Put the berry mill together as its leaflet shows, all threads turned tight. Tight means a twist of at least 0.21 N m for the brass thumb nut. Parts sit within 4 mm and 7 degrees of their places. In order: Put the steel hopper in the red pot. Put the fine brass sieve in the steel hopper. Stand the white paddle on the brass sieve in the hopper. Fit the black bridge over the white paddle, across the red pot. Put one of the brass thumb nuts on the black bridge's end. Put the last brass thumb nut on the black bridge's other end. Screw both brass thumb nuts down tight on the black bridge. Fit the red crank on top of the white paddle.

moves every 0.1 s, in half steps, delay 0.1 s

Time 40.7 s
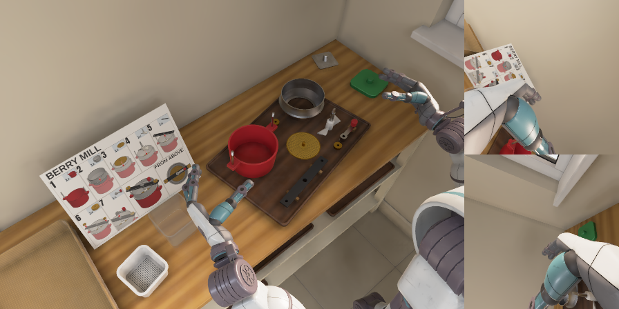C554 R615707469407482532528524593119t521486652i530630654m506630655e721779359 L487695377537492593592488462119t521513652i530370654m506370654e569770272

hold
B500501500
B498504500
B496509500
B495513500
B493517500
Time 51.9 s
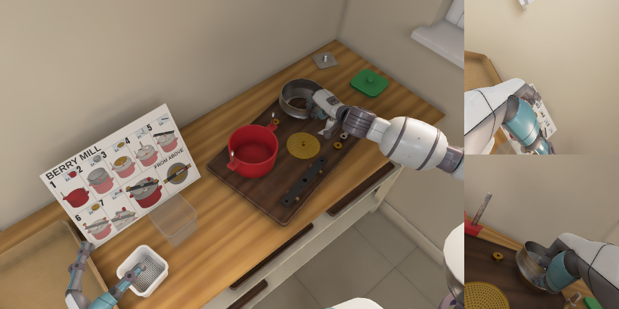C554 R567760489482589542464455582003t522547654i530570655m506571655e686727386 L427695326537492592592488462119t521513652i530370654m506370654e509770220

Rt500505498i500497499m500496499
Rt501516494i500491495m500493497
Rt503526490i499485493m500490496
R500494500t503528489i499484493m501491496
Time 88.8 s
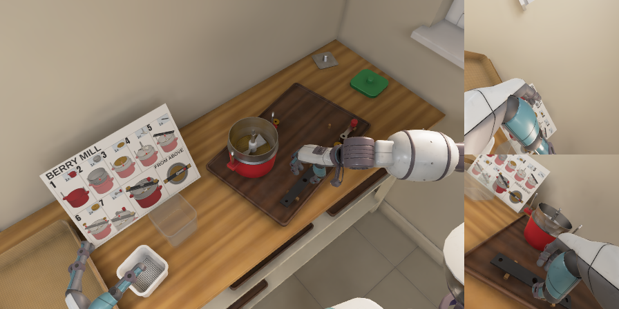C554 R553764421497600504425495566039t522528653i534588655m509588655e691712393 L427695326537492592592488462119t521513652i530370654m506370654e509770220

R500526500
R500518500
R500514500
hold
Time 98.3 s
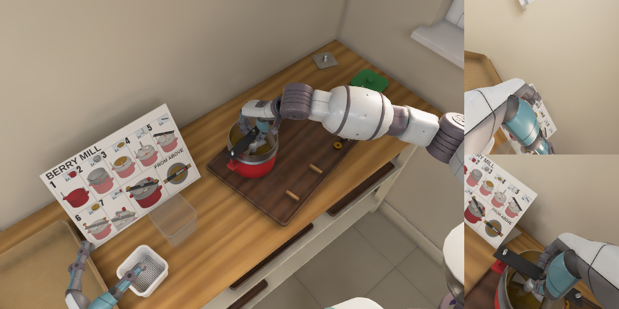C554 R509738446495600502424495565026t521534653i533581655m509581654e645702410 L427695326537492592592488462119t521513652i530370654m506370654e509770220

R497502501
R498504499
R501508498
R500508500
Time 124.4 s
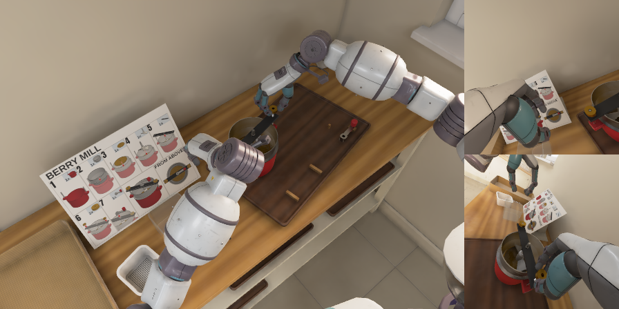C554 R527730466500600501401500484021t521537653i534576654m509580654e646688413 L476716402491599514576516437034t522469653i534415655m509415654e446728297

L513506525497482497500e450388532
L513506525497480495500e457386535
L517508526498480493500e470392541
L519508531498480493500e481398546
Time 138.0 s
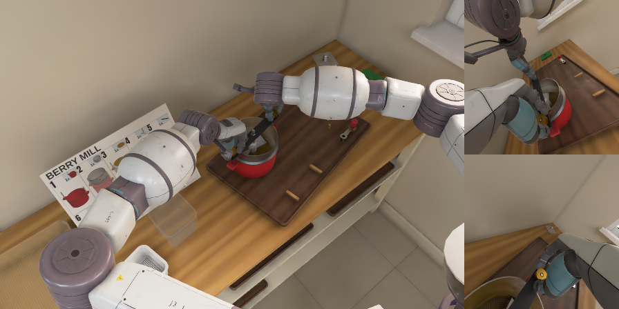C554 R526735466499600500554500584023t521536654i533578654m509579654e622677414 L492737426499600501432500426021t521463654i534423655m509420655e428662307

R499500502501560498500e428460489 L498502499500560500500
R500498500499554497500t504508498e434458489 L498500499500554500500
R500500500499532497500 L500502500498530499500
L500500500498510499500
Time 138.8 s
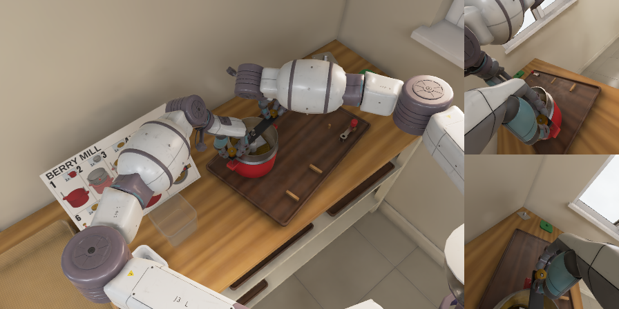C554 R526735466500600501583500556022t522536654i533578654m509579654e610671412 L492737426500600500408500460022t521463653i534423655m509420655e431669313

R500498500498482499500t500499500i500501500m500501500e513466506 L500500500499482502500t500500501i500499500m500499500
R500500500498458499500e537462510 L500500500499458502500t500501500i500499500m500499500
R500498500498440499500t500499500i500502500m500502500 L500500500502440501500i500498500m500499500
R503500497500434500500i500502500 L500500500502434501500t500501500m500499500
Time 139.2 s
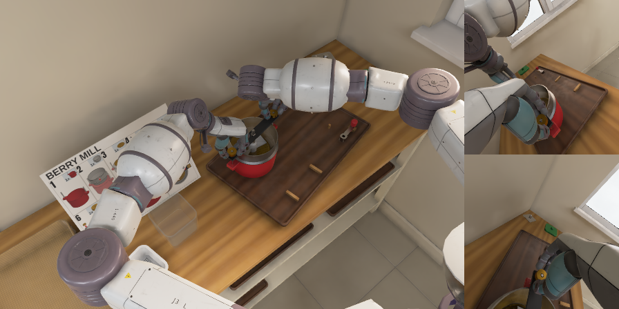C554 R526735467500600500569500572025t522534654i533579654m509580655e617664414 L492737426500600499419499441025t521465654i534421655m509418655e429666309

R503500497499436502500t500497500i500504500m500504500 L500500500502436501500t500504500i499496500m500496500
R503502499497438501500m500503500 L500498500503438499500i499493499m500495499e492470480
R502502501497440501500 L502500501500440500500t501502500m500497500e494492486
R500502500497438501500t499500500i500501500 L500500500500438500500i500498500m499500500e497524491
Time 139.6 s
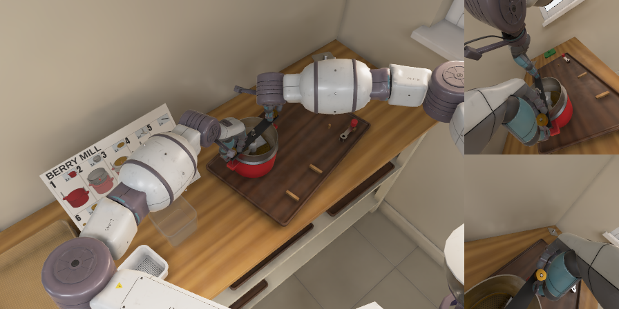C554 R526735466501600500528500596032t522531654i533582654m509584655e632662416 L492737426500600500455500411033t521468654i533416655m509414654e427662304

R500498500499436502500i500501500 L499500502502434501500i500501500m500502500
R501500498499432502500 L499500502502432501500i500502500m500502500
R503498499497426501500 L501496503501428503500m500502500
R504500501497418501500e569504495 L501498503501418503500m500501500
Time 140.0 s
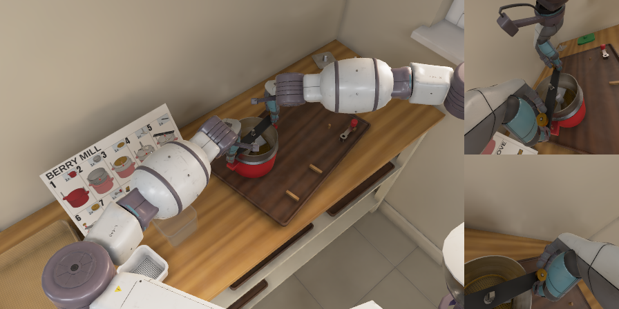C554 R526735466501600500486500599032t521532654i533583654m509584655e642662416 L492737426501600500496500400033t521468654i533415655m509415655e427665304

R504502501497416503500 L501500503501416503500
R503500503499424504500 L501500503499424502500
R501502503499432504500e530508497 L502504501497432501500e530506562
R500502500497436501500 L499500502499436502500
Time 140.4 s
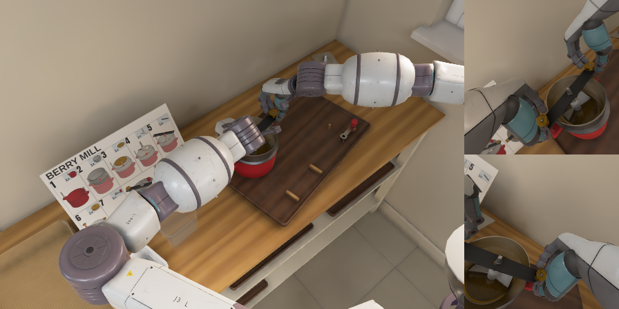C554 R527735466501600501429500570032t521532654i533584654m509584655e655663415 L493737426501600500558500418032t521468654i533416655m509416655e433668317

R499498502497438501500 L499498502499438502500
R500502500497440501500 L502502501497440501500e537508560
R501500503497440501500 L502502501497440503500
R499498502497438501500 L502500501497438503500
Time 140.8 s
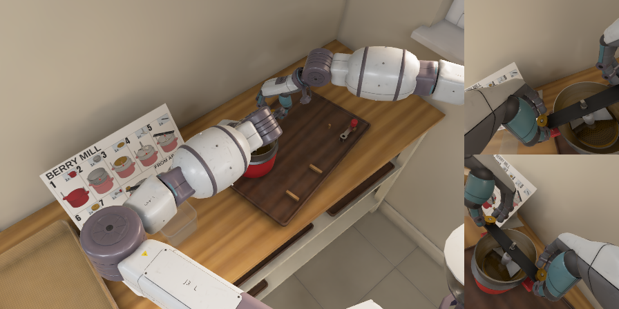C554 R527735466501600501405501531032t521532654i533584654m509584655e655668415 L492737427501600502588500453032t521468654i533416655m509416655e440670329

R500502500497434501500 L502504501496434501500e542492560
R500502500497436501500 L502502501496438501500e540462559
R498500499497450501500 L502496501497452501500e533454546
R500500500498468499500 L501498498497468501500e524466529
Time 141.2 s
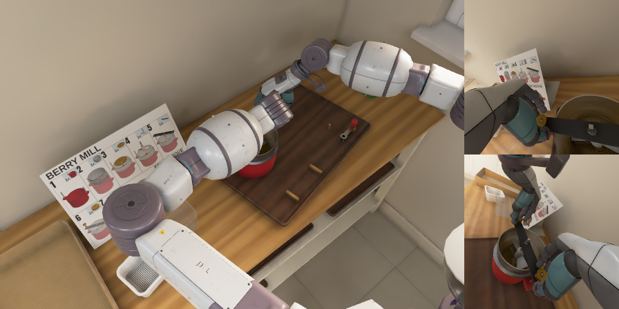C554 R527735466500600500401500485032t521532654i533584654m509584655e647676415 L492737427500600501600500497032t522468654i533416655m509416655e448666339

Re482510498
L501498498498496499500
R499506496
R498498499500500500500 L499500502
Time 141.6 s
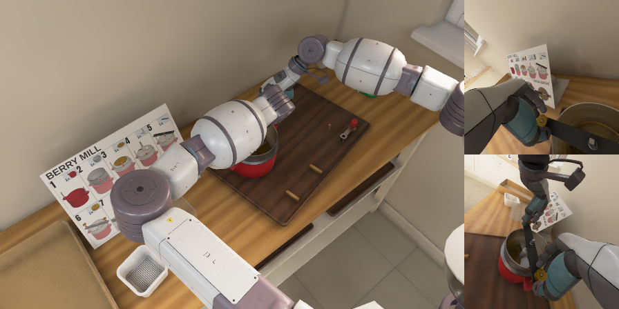C554 R527735466500600500403500476032t521532654i533584654m509584655e645678415 L492737426500600500600500507032t522468654i533416655m509416655e449664341

hold
hold
R500502500
R500502500 L500500500
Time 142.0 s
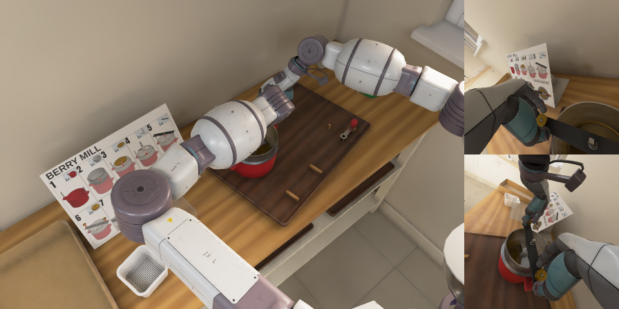C554 R527735466500600500403500476032t521532654i533584654m509584655e645678415 L492737427500600500600500507032t522468654i533416655m509416655e449664341

hold
hold
hold
Rt500505499i500498500m500497500 Lt500496500i500503500m500503500e501486503
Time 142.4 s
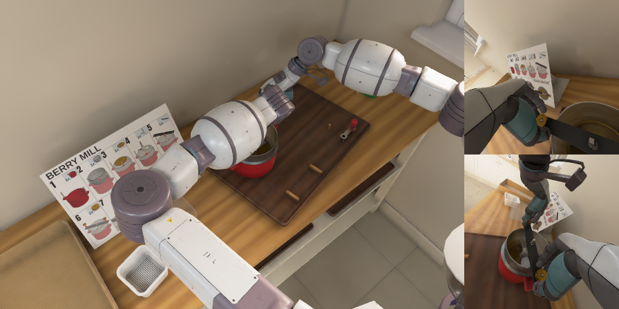C554 R527735466500600500403500476032t521532654i533584654m509584655e645678415 L492737427500600500600500507032t522468654i533416655m509416655e449664341

Rt500507499i500495500m500495500 L502500501500502500500t500494500i500505500m500505500
R500500500500502500500m500495500 Lt500493500i500505500m500505500e503478503
R500500500500504500500t500499500i500495500m500494500 L500500500500502500500t500499500i500506500m500505500
R500500500500508500500t500499500i500495500m500499500 L500498500500508500500t500498499i500501499m500501499e499482497
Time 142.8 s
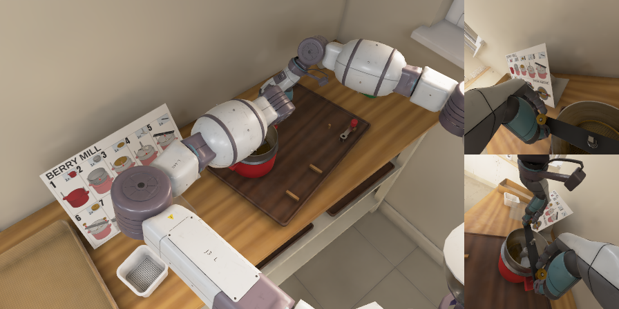C554 R527735466500600500403500477024t521535653i533579655m509580655e645678415 L492737427500600500600500506023t522464654i534421655m509420655e450660342

R498502499500514500500t500501500i500499500m500498499 L500502500500516500500t500494498i500501499m500503498e494488492
R500500500502534501500t501506499m500498499e530460503 L500500500500534500500t500491497i500501499
R502500501502552501500e542420505 L500500500500552500500t500492498m500503499
R503498499500562500500t501507498i500499499m500497499e535400503 L499498497502560501500
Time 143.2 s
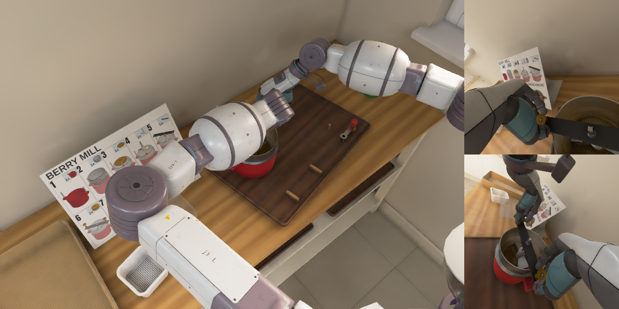C554 R527735466500600500400500501023t521535653i534579655m509579655e651669416 L492737427500600499598500481022t522463653i534421654m509420654e446657337

R501498498500562500500i500497499 L499498497502560501500
R498498499502558501500t501506499m500495498e511426497 L498498499501558498500i499502500e464504449
R500498500502554501500 L497500501501554498500
R500498500502554501500 L497498501503554499500
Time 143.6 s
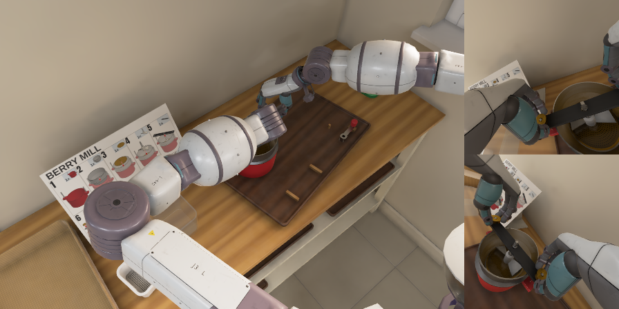C554 R527735466500600500408500539023t521536653i534578654m509579655e653656416 L493737426499600499584500445022t522463653i534421654m509420654e441656330

R500500500500556500500e488466498 L497498501503556499500
R500498500501558498500i499497499 L498500499501558498500e471494447
R500498500503560499500 L497500501501560498500
R498498499503562499500 L497500501501560498500
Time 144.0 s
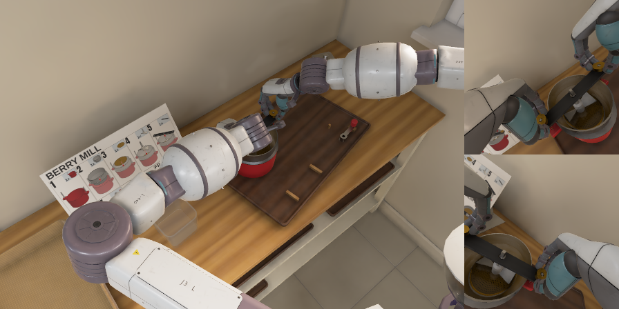C554 R527735466500600499436500577022t522536653i534578654m509579655e650646415 L493737426499600499549500413022t522464653i533422655m509420654e433656317

R498498499503566499500 L496500499501564498500e475498448
R499498502503570499500 L498500499501570498500
R499498502501572498500e437492501 L498500499501572498500e483492461
R497498501501568498500 L497500501501568498500
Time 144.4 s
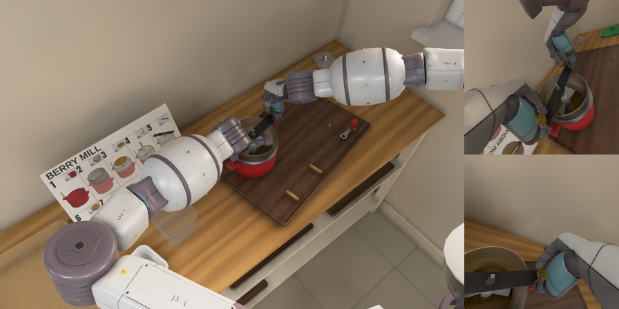C554 R526736466499600499482501598022t522536653i534578654m509579655e640646415 L493737426499600499500499400022t522463653i533422655m509420654e429655308

R497498501501560496500 L497502501501560498500
R500498500501556496500e439500495 L497502501499556497500
R500498500501556496500 L497500501499556497500
R499498502501556498500 L499500502499556497500
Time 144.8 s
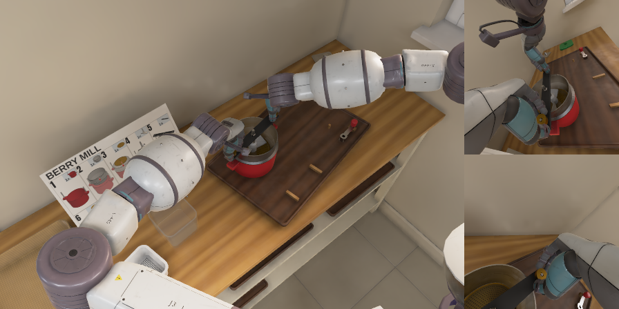C554 R526735466499600500526500597023t522536654i534578654m509578655e628646415 L492737426499600500458499409022t523463653i533421655m509420654e428654306

R500500500501556498500e439512493 L500502500499556497500t498493498e500546506
R500498500501556498500 L499500502501556498500e501568509
R497498501499556497500 L499502502499556497500e507572517
R497498501499560497500 L500502500499560497500
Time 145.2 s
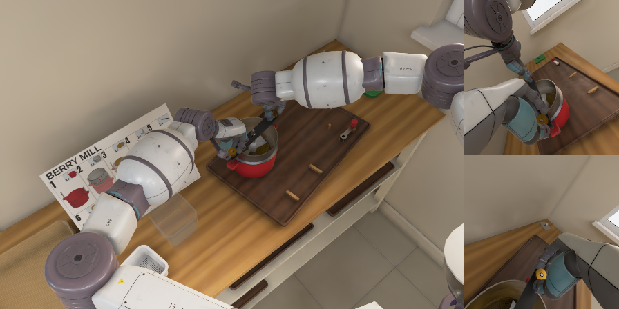C554 R526736466499600500559500581023t521535654i534578654m509578654e619648414 L492738426499600501428500431022t522463653i533421655m509420654e428662307

R499498502501560498500 L500500500499560497500
R500498500501540498500 L502502501498540499500
R500498500499516497500 L502500501498516499500
hold
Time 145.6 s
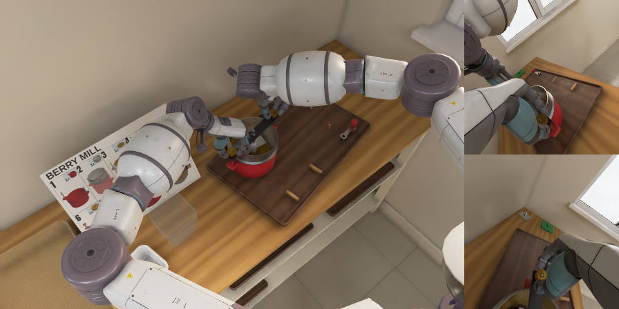C554 R526735466500600500583500556023t521535654i534577654m509578655e608654412 L492738426500600501409500459022t522463653i533421655m509420654e431671313

hold
hold
Rt502507499i500499500
R500498500500498500500t501504499m500498499 Lt499496499i500501499m500502499
R500498500500494500500t500501500i500499500m500499500 L500500500500494500500t500499500i500501500m500501500
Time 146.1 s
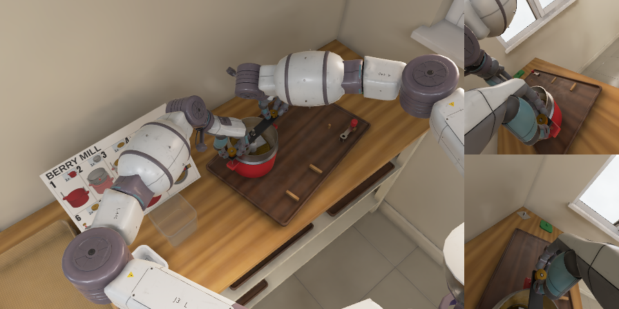C554 R526735466500600500583500556023t521535654i534578654m509578655e607654412 L492738426500600500409500459022t522463653i533421655m509420654e431671313

R500500500500480500500t500499500i500500499m500501500e516484503 L500500500500480500500t500501500i500499500m500499500
R500500500500458500500t500499500i500501500 L500500500500458500500
R501498498500440500500t500499500i500502500m500501500 L500500500500440500500t500501500i500498500m500498500e484468465
R503498499499436502500t500499500m500501500 L500500500500434500500i500498500e485456468
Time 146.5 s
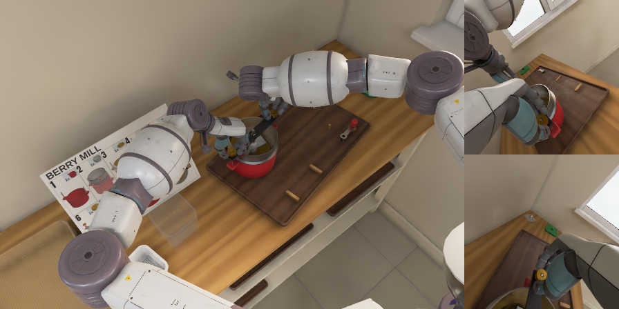C554 R526735466501600500573499569025t521534654i534578654m509580655e611651412 L492738426500600500416500445025t522465653i533420655m509419655e430669310

R503500499499438502500t500496500i500503500m500504500 L502498501502438501500t500503500i500496500m500497500
R503504499499442502500t500497500e560486509 L503502499502442501500i500498500m500498500
R500502500499444502500i500503500 L500502500500444500500t500502500i500498500e496466492
R499498502499442502500t500501499 L497500501500442500500
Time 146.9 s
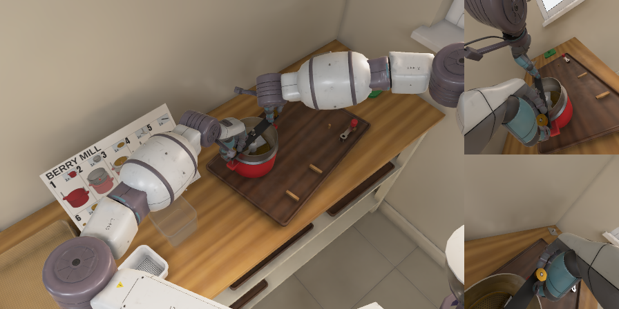C554 R526735466501600500529499596032t521531654i534582654m509583655e627646415 L492738426500600500455500411031t521468653i533417655m509416655e427660305

R502500501497440501500e564494504 L499500502502440501500
R502498501497438501500 L502498501502438501500
R502498501499438502500 L502498501499436502500
R503504499499434502500e563504501 L501502503499432502500e512504533
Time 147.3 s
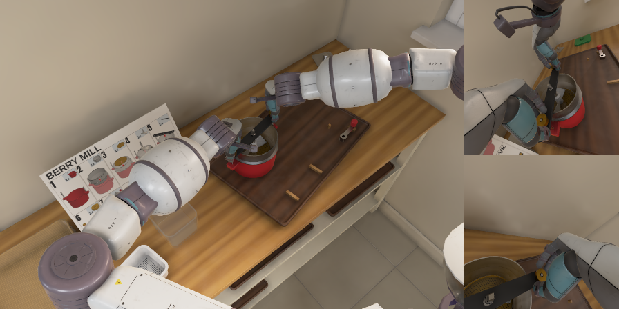C554 R526735466501600500484500599032t521532653i534583654m509584655e640646415 L492737426501600500498500400031t521468653i533416655m509416655e428659307

R502502501499428504500e556492497 L501502503499428502500
R501500503497426503500e547492496 L499500502499426502500
R501498503497432503500t501500500 L502498501499432502500
R502504501497440501500 L503504499499440502500
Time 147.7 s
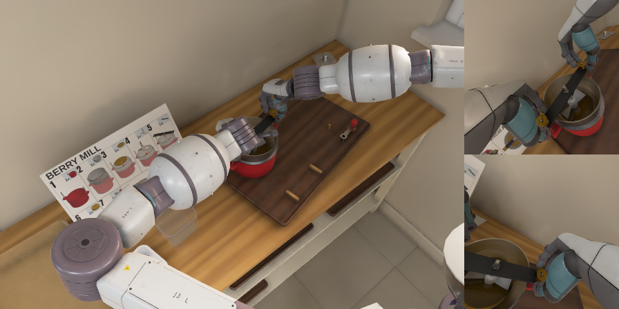C554 R526735466501600500437500577032t521532653i534583654m509584655e649645415 L492737427501600500549500413031t521468653i533416655m509416655e433660316

R501500503499446502500e523520501 L499500502499444502500e528502551
R499498502499446502500 L500502500497446501500
R500500500497446501500 L500502500497446501500
R502502501497448501500e513578504 L502504501497446501500
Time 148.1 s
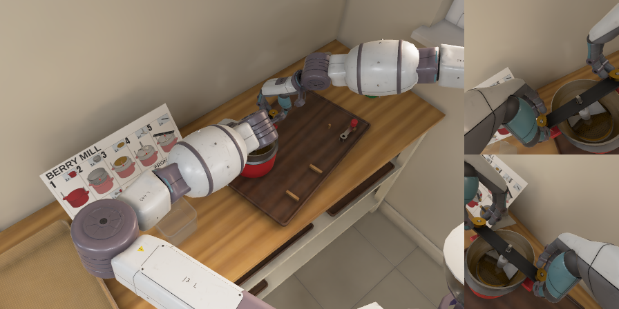C554 R527735466501600501411500545032t522532653i534583654m509584655e653652415 L492737427501600501580500440031t521468653i533416655m509416655e438661326

R499502502497448501500e506596502 L502502501497446501500
R501504503497446501500e492600499 L500502500496446501500
R501502503497442501500 L500502500496442501500e537502550
R500502500498436499500 L503502499497436501500e543478556
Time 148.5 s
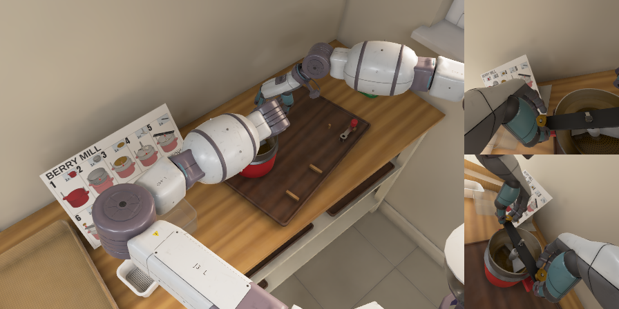C554 R527735466500600500400500506032t522532653i534583654m509584655e651670416 L492737427500600501597500477031t521468653i533416655m509416655e445663336

R498500499498442499500 L503500499497444501500e543460549
R498498499498458499500 L502498501498458499500e535458536
R500498500500476500500 L501500498496476499500
Le509490511
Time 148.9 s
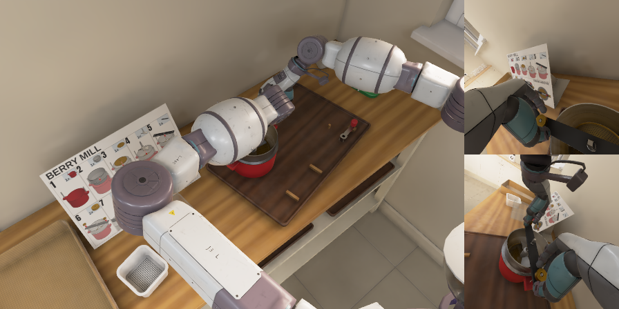C554 R527735466500600500404500471032t522532653i534583654m509584655e644674416 L492737427500600502599500511031t521468653i533416655m509416655e451656343

R500500500
L502496501500500500500
L500500500
hold
